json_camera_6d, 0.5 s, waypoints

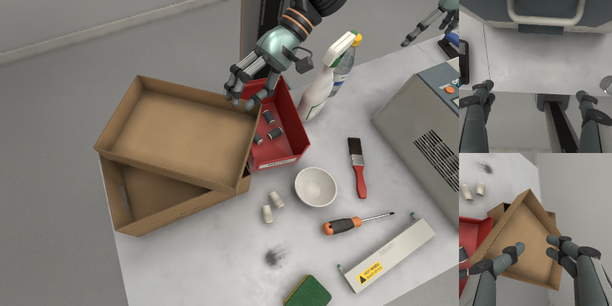R 26 -107 486, -57 75 34, -63 -12 -77, 33, tips 0 -26 145, 12 25 146, -12 24 146. L 585 -351 708, 2 42 91, -92 36 -15, 126, tips 0 75 145, 12 -74 147, -12 -74 147. Camera 662, -2 -42 -91
{"right": {"position": [0.026, -0.107, 0.486], "rotation": [0.533, 0.651, -0.540, -0.628, -0.124, -0.768], "gripper": 0.033, "thumb": [0.000, -0.026, 0.145], "index": [0.012, 0.025, 0.146], "middle": [-0.012, 0.024, 0.146]}, "left": {"position": [0.585, -0.351, 0.708], "rotation": [0.391, 0.833, -0.391, -0.920, 0.362, -0.147], "gripper": 0.126, "thumb": [0.000, 0.075, 0.145], "index": [0.012, -0.074, 0.147], "middle": [-0.012, -0.074, 0.147]}}

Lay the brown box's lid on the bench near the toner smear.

{"right": {"position": [0.050, -0.044, 0.493], "rotation": [-0.210, 0.543, -0.813, -0.766, -0.609, -0.209], "gripper": 0.034, "thumb": [0.000, -0.026, 0.146], "index": [0.012, 0.025, 0.146], "middle": [-0.012, 0.025, 0.146]}, "left": {"position": [0.584, -0.351, 0.708], "rotation": [0.391, 0.833, -0.392, -0.920, 0.362, -0.148], "gripper": 0.126, "thumb": [0.000, 0.075, 0.145], "index": [0.012, -0.074, 0.147], "middle": [-0.012, -0.074, 0.147]}}
